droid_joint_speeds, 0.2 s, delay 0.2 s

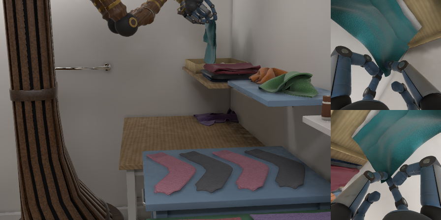R joints -8 28 -24 102 -16 -87 36, 821 0 1350, 74 -6 -67, 66 -11 74, 2, tips 0 -6 176, 34 0 132, -2 15 181, -34 0 133. L joints -30 32 43 103 3 -85 -28, 865 217 1352, 72 -20 -67, -66 11 -74, 3, tips 0 8 177, 34 0 132, 3 -14 180, -34 0 132. Torso joints 725. Camera 46 -1943 1282, 25 95 -20, 97 -26 -1

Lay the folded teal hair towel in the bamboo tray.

[0.02, 0.02, 0.02, -0.19, 0.02, 0.17, 0.02, 1.00, 0.000, 0.000, 0.000, 0.000, 0.000, 0.000, 0.000, 0.000, 0.000, 0.000, 0.000, 0.000, 0.04, 0.03, -0.02, -0.23, -0.01, 0.19, -0.02, 1.00, 0.000, 0.000, 0.000, 0.000, 0.000, 0.000, 0.000, 0.000, 0.000, 0.000, 0.000, 0.000, 0.000]
